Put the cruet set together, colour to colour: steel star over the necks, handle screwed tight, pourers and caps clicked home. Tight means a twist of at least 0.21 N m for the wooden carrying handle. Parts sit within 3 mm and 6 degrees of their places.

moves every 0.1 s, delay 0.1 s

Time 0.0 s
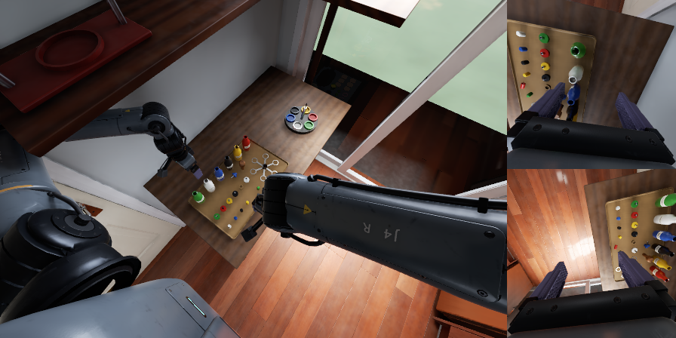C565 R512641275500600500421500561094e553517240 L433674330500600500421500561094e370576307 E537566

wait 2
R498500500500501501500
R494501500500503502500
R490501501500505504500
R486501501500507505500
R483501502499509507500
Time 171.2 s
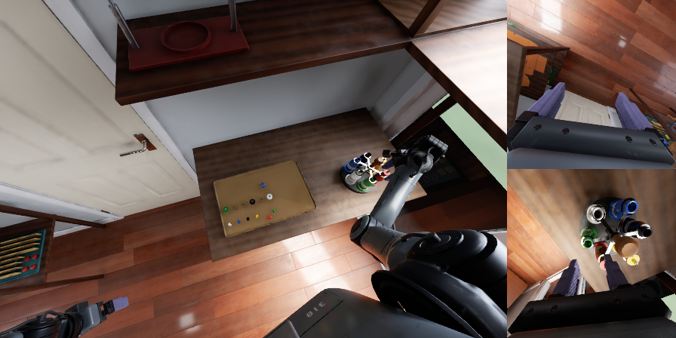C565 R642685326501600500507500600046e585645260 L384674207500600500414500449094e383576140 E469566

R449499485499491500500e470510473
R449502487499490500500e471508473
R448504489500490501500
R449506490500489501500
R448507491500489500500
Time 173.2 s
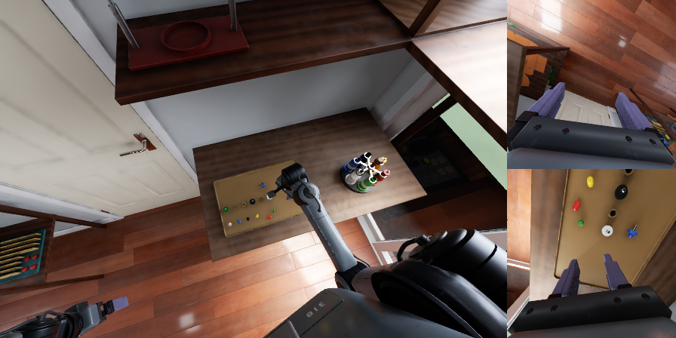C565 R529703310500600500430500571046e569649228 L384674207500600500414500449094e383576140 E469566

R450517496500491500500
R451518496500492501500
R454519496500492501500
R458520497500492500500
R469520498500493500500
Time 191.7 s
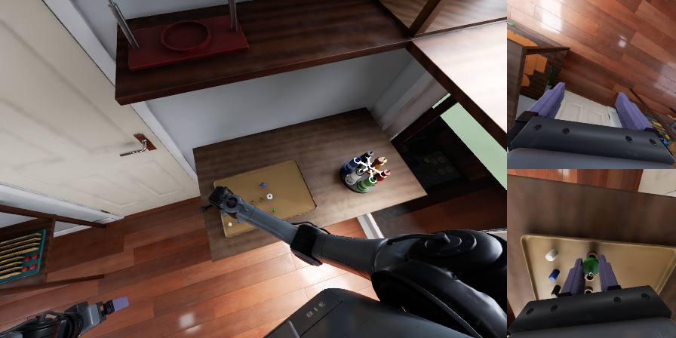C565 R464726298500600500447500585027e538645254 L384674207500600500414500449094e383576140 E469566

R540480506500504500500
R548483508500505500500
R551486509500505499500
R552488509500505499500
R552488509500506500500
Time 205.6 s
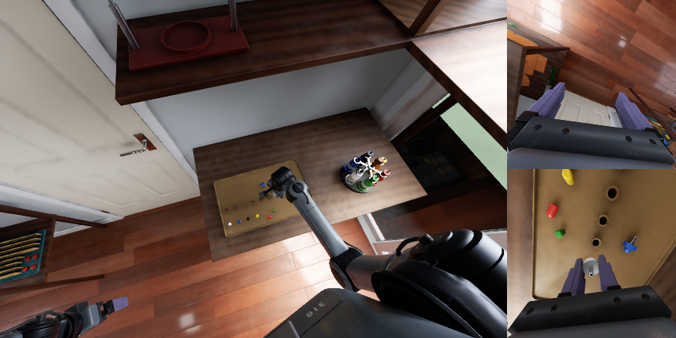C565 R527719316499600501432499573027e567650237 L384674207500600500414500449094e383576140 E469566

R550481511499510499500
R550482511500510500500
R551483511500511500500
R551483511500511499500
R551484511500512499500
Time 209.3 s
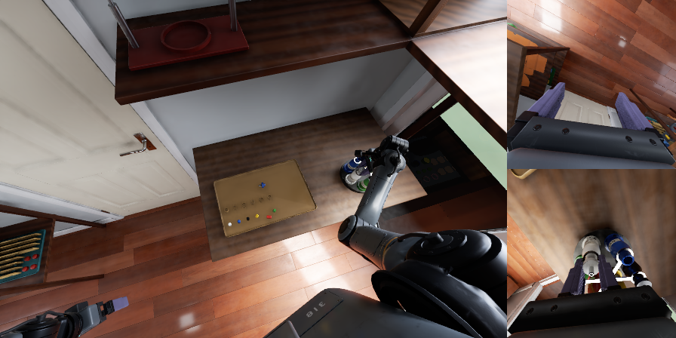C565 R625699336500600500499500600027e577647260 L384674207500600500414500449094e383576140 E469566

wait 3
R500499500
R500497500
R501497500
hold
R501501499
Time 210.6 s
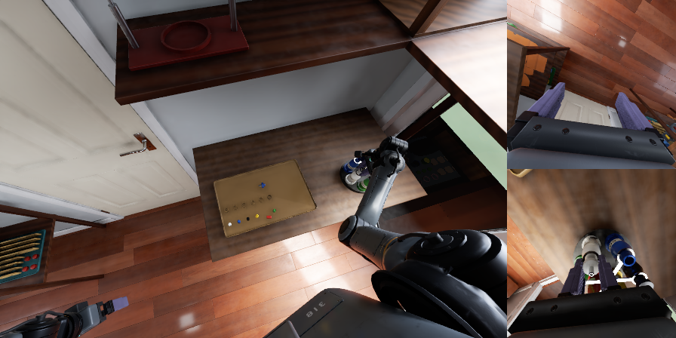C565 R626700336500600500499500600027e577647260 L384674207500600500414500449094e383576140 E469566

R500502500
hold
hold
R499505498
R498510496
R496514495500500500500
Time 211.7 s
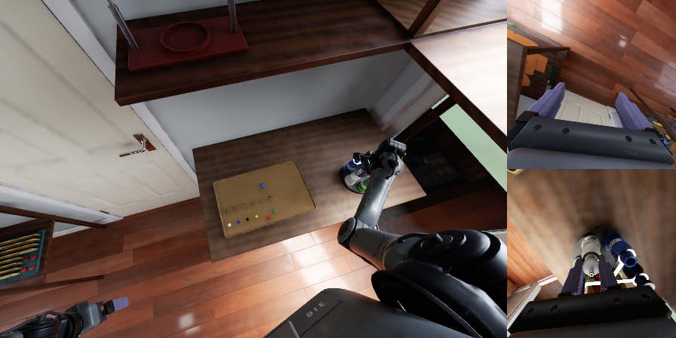C566 R628705334500600501498499600027e579651256 L389678203500600500415500447094e388580135 E469566

R498503498
R499498500
R500495500
R500493501
hold
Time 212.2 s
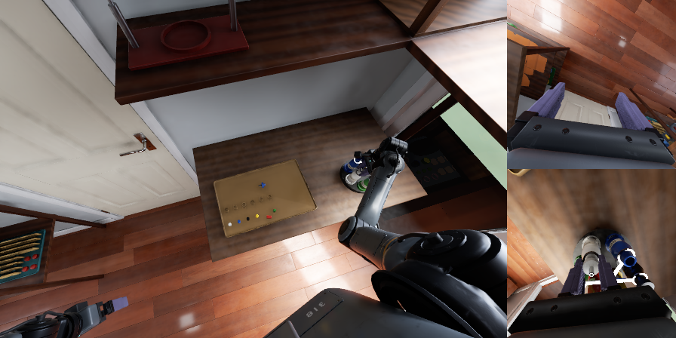C565 R626700336500600500499500600027e577647260 L384673207500600500414500449094e383576140 E469566

hold
hold
R501498500
R501497500
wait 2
R501501500
R501504500
R500505499
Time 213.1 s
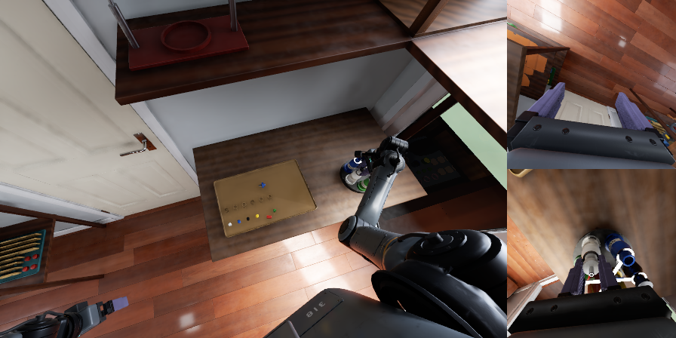C565 R626700336500600500499500600027e577647260 L384674207500600500414500449094e383576140 E469566

R499504500500500500512
hold
hold
hold
hold
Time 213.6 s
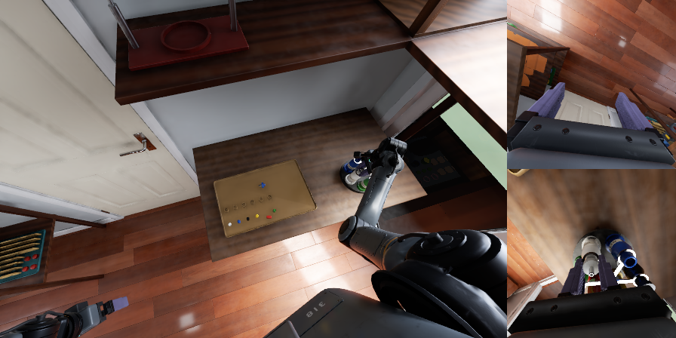C565 R626701336500600500499500600033e577647260 L384674207500600500414500449094e383576140 E469566

hold
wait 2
R500492500
R497484499500500500508
R481481499
R462484498500499500500
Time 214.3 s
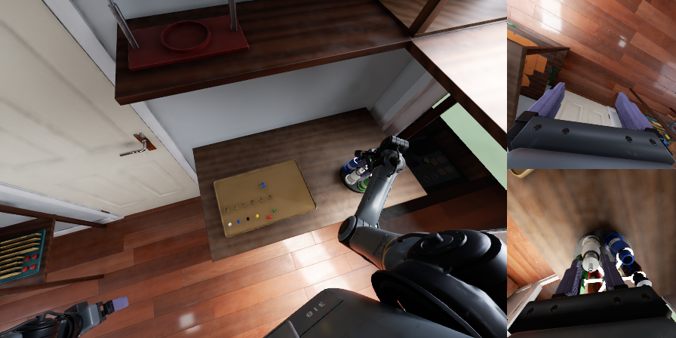C565 R625698336500600500499500600039e576647260 L384674207500600500414500449094e383576140 E469566

R451490497
R448495497500499500500
R447499497500499499500
R447502497500498498500
R448503497500498496500
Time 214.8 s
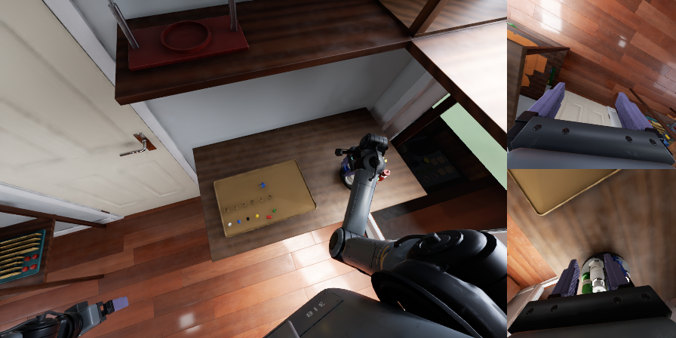C565 R600692335501600501498499600047e568650250 L384674207500600500414500449094e383576140 E469566

R449504497500499494500
R451507497500499492500
R451509498500498491500
R450509498501498490500
R450510498501498489500e520495518
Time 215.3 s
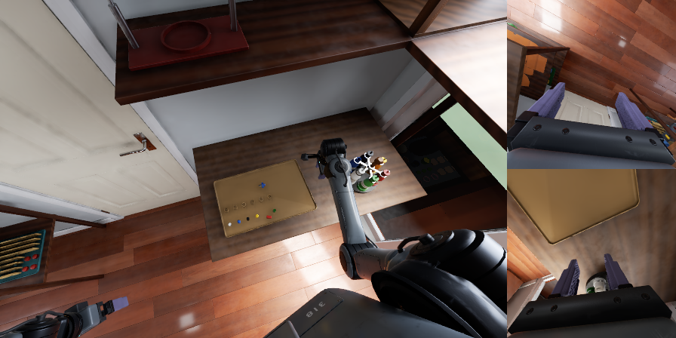C565 R572695333514599501494500600047e576649244 L384674207500600500414500449094e383576140 E469566

R452513497501498489500
R452513498501499489500
R452514498501499488500
R453515498501498488500
R454516498501498489500
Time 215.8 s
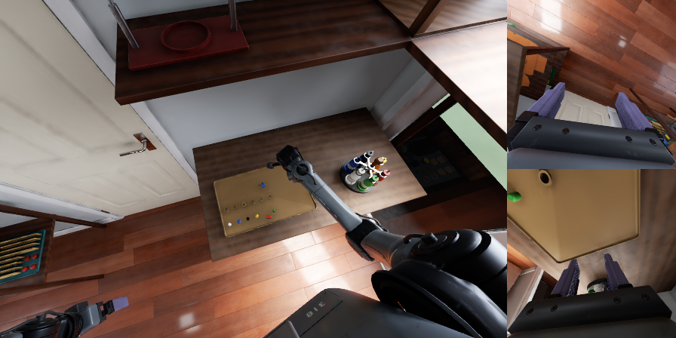C565 R544702331536593503491500600047e581646259 L384674207500600500414500449094e383576140 E469566

R453517498501499490500
R452519498501499490500
R454521497501498491500
R460523497501499493500
R468523498501499494500
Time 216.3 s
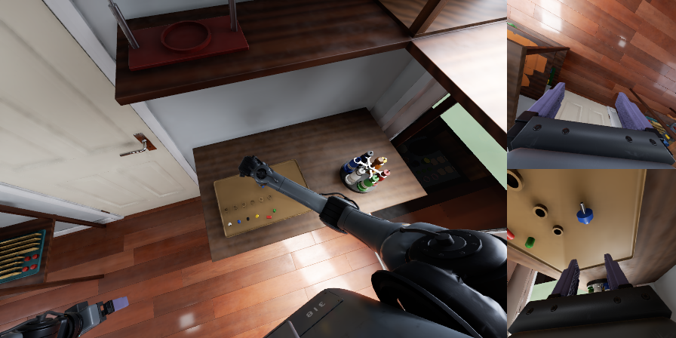C565 R519713330555584506488500599047e560642276 L384674207500600500414500449094e383576140 E469566

R480519499501499496500
R491513500
R499508500500500500500
hold
hold
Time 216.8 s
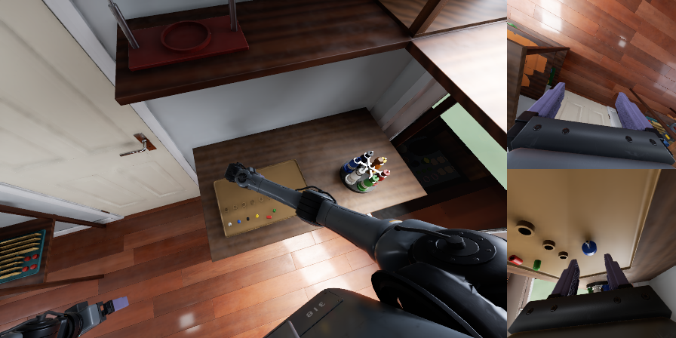C565 R509721330560580508488500599047e543637279 L384674207500600500414500449094e383576140 E469566

hold
R500502500500498500500
R500506500500496500500
R500514501500496500500
R500520501500497500500
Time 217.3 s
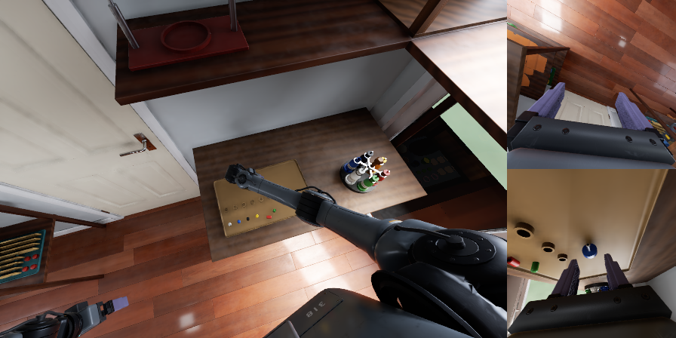C565 R509724330560580510484500599047e543637279 L384674207500600500414500449094e383576140 E469566

R499517500500498500500
R499512499
hold
hold
hold
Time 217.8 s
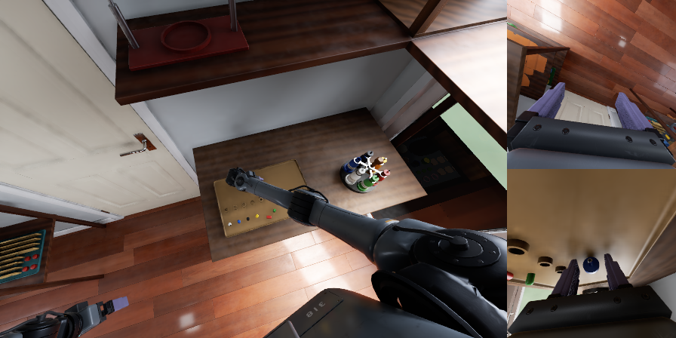C565 R509730330559580511482500598047e536635279 L384674207500600500414500449094e383576140 E469566

R501501500500500500460
R500501500500500500460
R500500500500500500460
hold
hold
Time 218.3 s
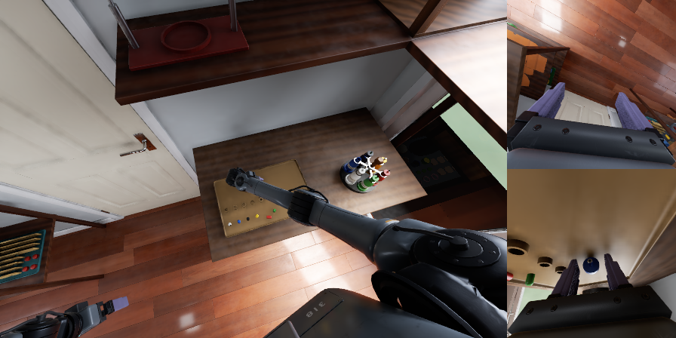C565 R509730330559580511482500598042e536635279 L384674207500600500414500449094e383576140 E469566

R500500500500500500466
hold
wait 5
R500496500499500502500
R500492500499499505500
R503493500498499509500
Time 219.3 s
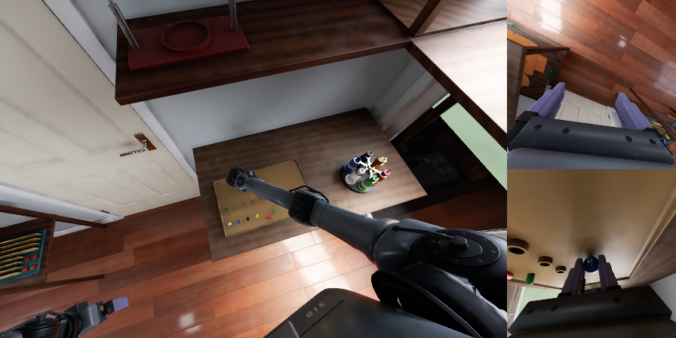C565 R509730330558580511482500598027e538636279 L384674207500600500414500449094e383576140 E469566

R504494500497498514500
R505495502496497517500
R507496503496497517500
R508497503496497517500
R508498502496497518500
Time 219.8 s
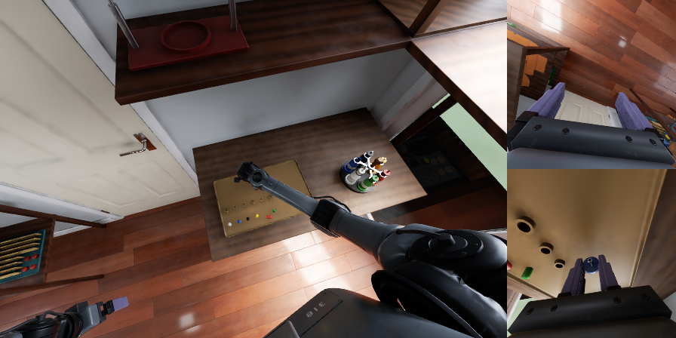C565 R511726331535593508477500597027e557644272 L384674207500600500414500449094e383576140 E469566

R510499503496498518500e512509475
R511499503495498517500
R512498504495497517500
R512499503495497517500
R513500504495498517500
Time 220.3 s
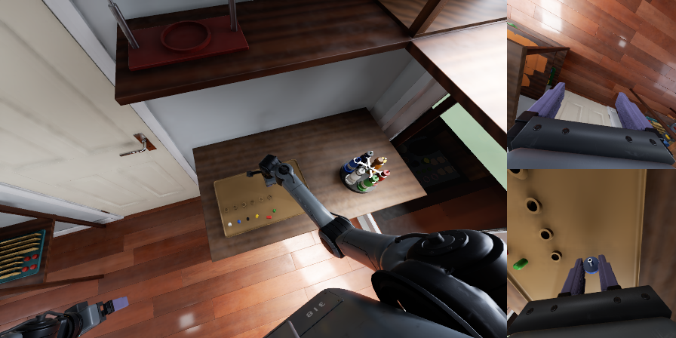C565 R517725332502600501472500596027e561648258 L384674207500600500414500448094e383576140 E469566

R513500504494498517500
R513500504494497516500
R513500504494497516500
R513501503494498517500
R511501502494498517500
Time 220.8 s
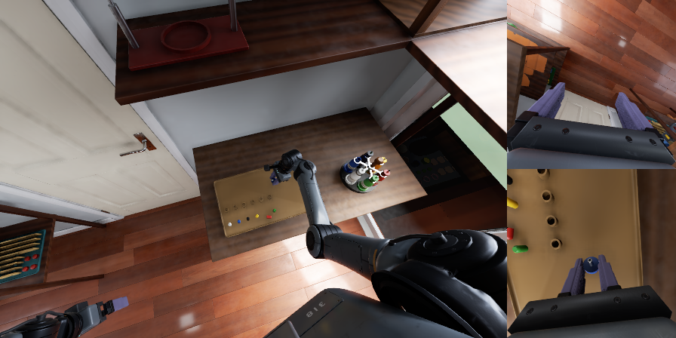C565 R524725334470595490467500594027e549647257 L384674207500600500414500449094e383576140 E469566

R511501502493497516500
R510501503493497516500
R509501503493498516500e521488538
R508502502493497516500e531487538
R507503503493497516500e537485537
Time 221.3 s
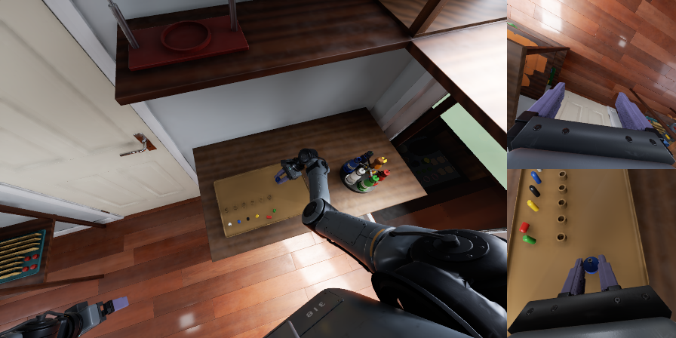C565 R529726335443579477462500593027e550641275 L384674207500600500414500449094e383576140 E469566

R503503502493498515500
R501504501495499510500
R501506499498499505500
R500506498499499502500
R500503499
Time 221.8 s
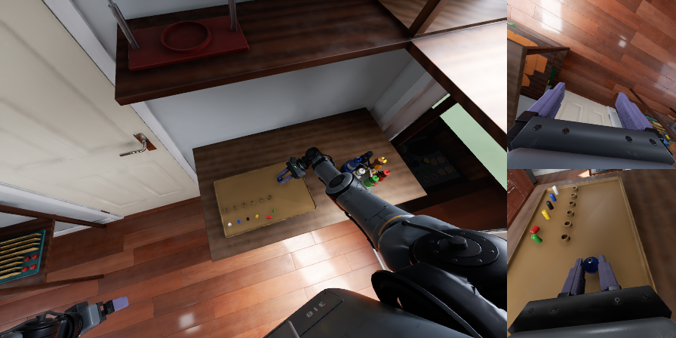C565 R531728336428561467459500591027e568633291 L384674207500600500414500449094e383576140 E469566

hold
hold
R500500499
hold
hold
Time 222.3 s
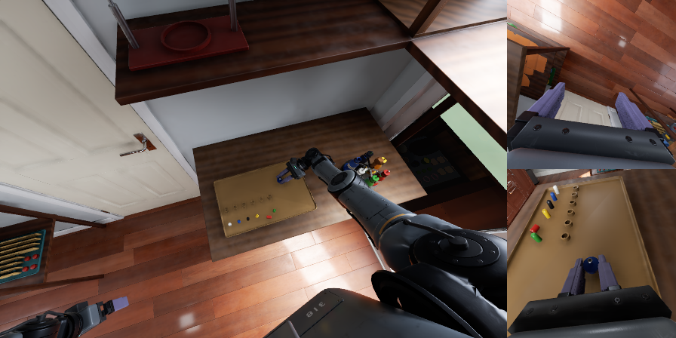C565 R531728336428561467458500591027e569632292 L384674207500600500414500448094e383576140 E469566

R500501500
R501502500e497501499
R501502501e496501499
R500502500500500500520e497501499
R500501500e498500500
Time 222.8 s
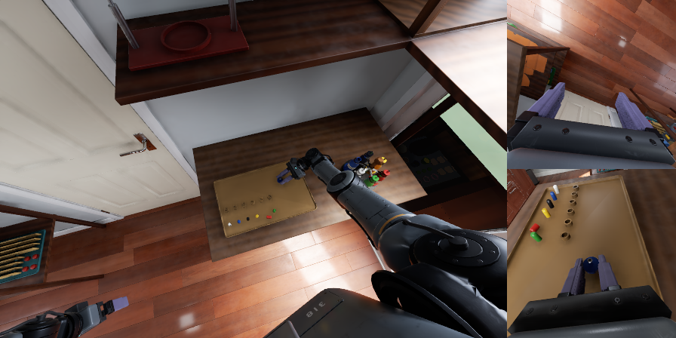C565 R531729336428561467459500591027e568632292 L384674207500600500414500449094e383576140 E469566

Re499500500
hold
hold
hold
hold
R500501501501500498500
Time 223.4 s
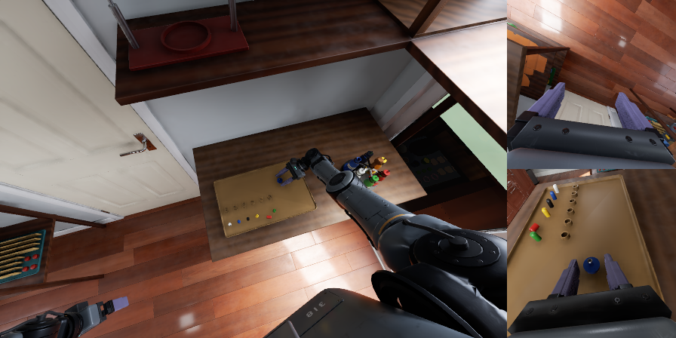C565 R531729336428561467459500591047e568632291 L384674207500600500414500449094e383576140 E469566

R500501500503500494500
R500501499505500490500
R499501498506500486500
R499501500507500484500e474516469
R499501500507500484500
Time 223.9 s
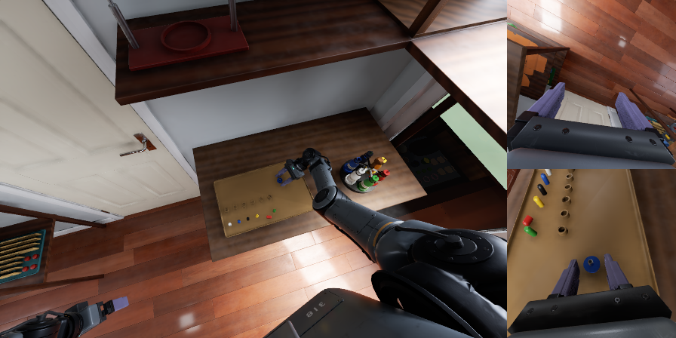C565 R531730336440575472459500591047e558639282 L384674207500600500414500449094e383576140 E469566

R501501500508500484500
R500501500508500484500
R500501500507500484500
R501501501508500484500
R501502501508500484500
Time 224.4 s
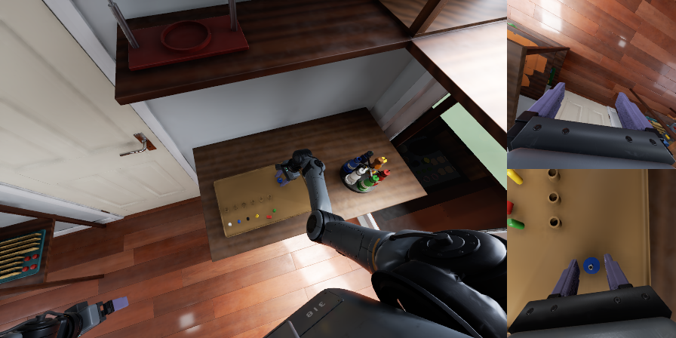C565 R532730336467593484458500591047e552645265 L384674207500600500414500449094e383576140 E469566

R501503501508500484500
R501502501508500484500
R501502500507500485500
R500502500505500489500
R500502500503500493500
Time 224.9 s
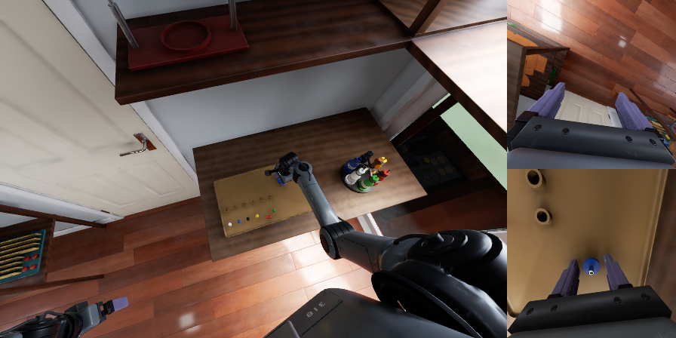C565 R532731336495600498459500591047e562648257 L384674207500600500414500449094e383576140 E469566

R500501500502500496500
hold
hold
R500500500500500501460
R500500500500500501460
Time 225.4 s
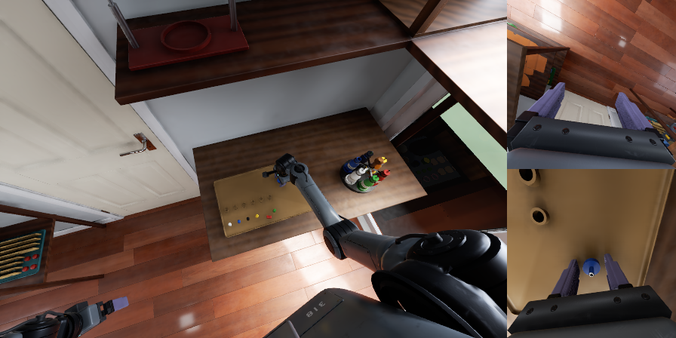C565 R532732336500600500459500591047e565648257 L384674207500600500414500449094e383576140 E469566

R500500500500500500460
hold
R500500500500500500460
R500500500500500500472
hold
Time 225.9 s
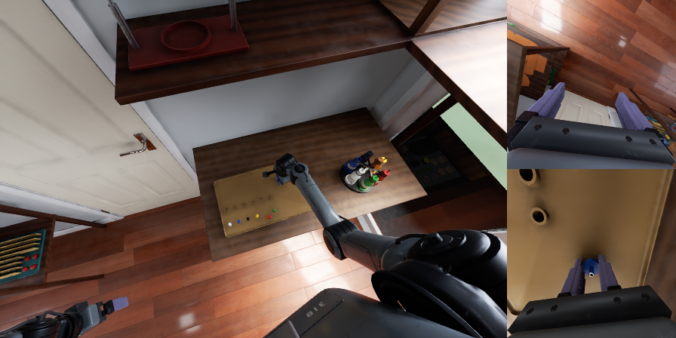C565 R532732336500600500459500591027e565648257 L384674207500600500414500449094e383576140 E469566

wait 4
R500494500
R501486500
R506478501499501500500
R514472503499503500500
R528471505500504500500
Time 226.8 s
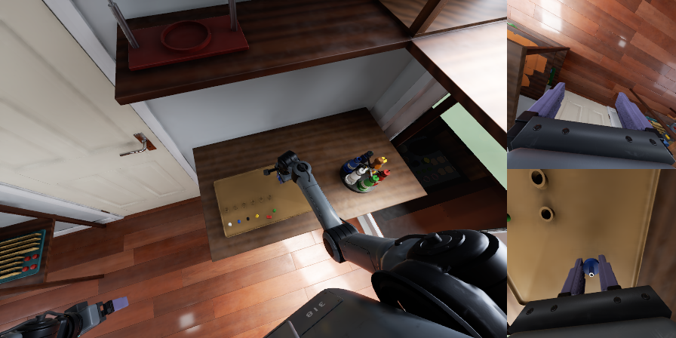C565 R534724337500600500460500592027e564649255 L384674207500600500414500449094e383576140 E469566

R541474506500505500500
R548477508500506499500
R550479509500507499500
R550481509500507500500
R550481509500507500500
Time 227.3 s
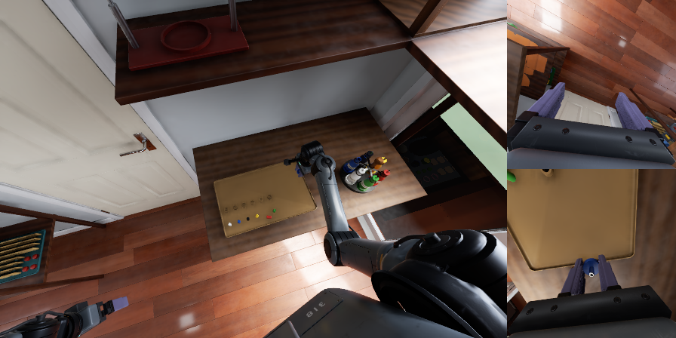C565 R557711341500600500470500595027e564649251 L384674207500600500414500449094e383576140 E469566

R551482510500507499500
R551483510500507499500
R552483509500507500500
R551483509500507500500
R551483509500508499500
